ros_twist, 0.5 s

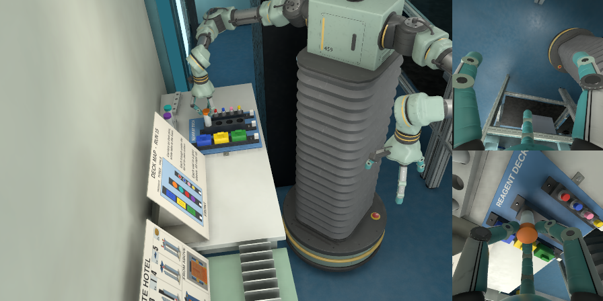R 397 -436 131, 2 1 -100, -75 66 -1, 29, tips 0 -23 146, 19 11 146, -20 11 147. L 455 382 271, 0 0 -100, 0 -100 0, 142, tips 0 82 147, 71 -41 147, -71 -41 147. Base. Camera 1297 593 1136, -51 -53 -67, -65 75 -11

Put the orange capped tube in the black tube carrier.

right_twist: {linear: {x: 0.003, y: -0.001, z: 0.003}, angular: {x: 0.00, y: 0.00, z: 0.00}}
right_gripper: {position: 0.031}
right_thumb: {thumb_x: 0.000, thumb_y: -0.014, thumb_z: 0.004}
right_index: {index_x: 0.015, index_y: 0.007, index_z: 0.005}
right_middle: {middle_x: -0.016, middle_y: 0.010, middle_z: 0.006}
left_twist: {linear: {x: 0.000, y: 0.000, z: 0.000}, angular: {x: 0.00, y: 0.00, z: 0.00}}
left_gripper: {position: 0.142}
left_thumb: {thumb_x: 0.000, thumb_y: 0.000, thumb_z: 0.000}
left_index: {index_x: 0.000, index_y: 0.000, index_z: 0.000}
left_middle: {middle_x: 0.000, middle_y: 0.000, middle_z: 0.000}
cmd_vel: {linear: {x: 0.000, y: 0.000}, angular: {z: 0.000}}
